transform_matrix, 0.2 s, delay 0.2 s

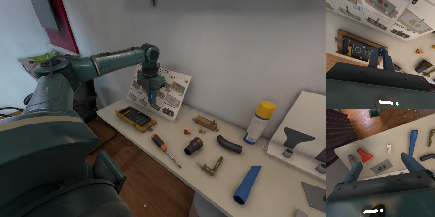R 389 -148 207, 0 0 -100, 0 100 0, 110. L 446 485 111, 0 0 -100, 24 -97 0, 14. Base. Head 45 35. Camera 92 62 452, 58 57 -58, 70 -71 0
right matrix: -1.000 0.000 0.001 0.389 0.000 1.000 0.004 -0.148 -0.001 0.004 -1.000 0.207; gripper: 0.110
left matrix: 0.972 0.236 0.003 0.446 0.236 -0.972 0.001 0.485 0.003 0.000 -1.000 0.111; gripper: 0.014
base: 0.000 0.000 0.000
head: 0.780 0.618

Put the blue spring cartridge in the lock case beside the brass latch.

right matrix: -1.000 0.000 0.001 0.389 0.000 1.000 0.003 -0.148 -0.001 0.003 -1.000 0.207
left matrix: 0.993 0.116 -0.001 0.402 0.116 -0.993 0.002 0.571 -0.001 -0.002 -1.000 0.086; gripper: 0.000
